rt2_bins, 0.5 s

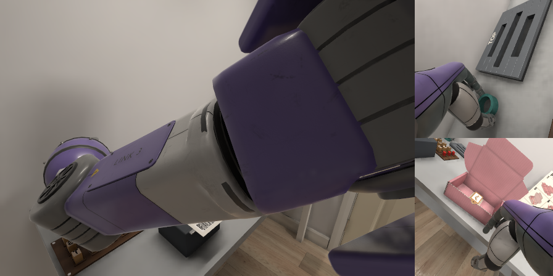R 381 -289 131, 0 0 -100, 82 57 0, 32, tips 15 15 124, 15 79 126, 6 43 74, -10 40 66. L 632 428 15, 3 20 -98, -98 18 0, 20, tips 15 -22 124, 15 -72 125, 6 -44 69, -10 -40 61. Base. Camera -19 330 449, 85 -35 -39, -38 -92 1

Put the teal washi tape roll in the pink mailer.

0 128 128 128 128 128 128 171 128 128 128 128 128 128 128 128 128 128 128 128 123 122 169 128 128 128 237 127 135 130 127 121 130 128 127 125 128 127 126 128 128 128
